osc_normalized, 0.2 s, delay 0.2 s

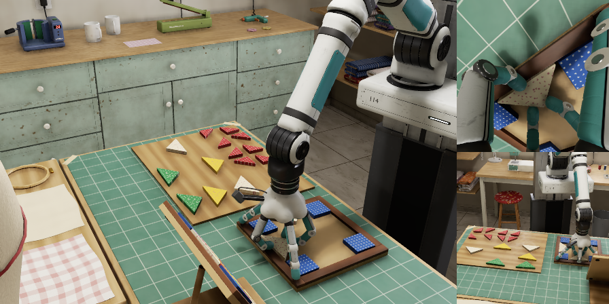R 615 23 24, 0 0 -100, -97 26 0, 38, tips 0 -27 132, 109 -35 133, 16 22 133, -15 21 132, -108 -35 133. Base. Camera 1314 585 727, -61 -64 -47, -73 69 1

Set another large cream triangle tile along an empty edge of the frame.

[-0.009, -0.021, 0.103, 0.000, 0.000, 0.000, 0.43, 0.000, -0.022, 0.000, 0.006, 0.001, -0.008, 0.019, 0.023, 0.000, -0.013, 0.021, 0.001, -0.009, -0.002, -0.010, 0.000, 0.000, 0.000]
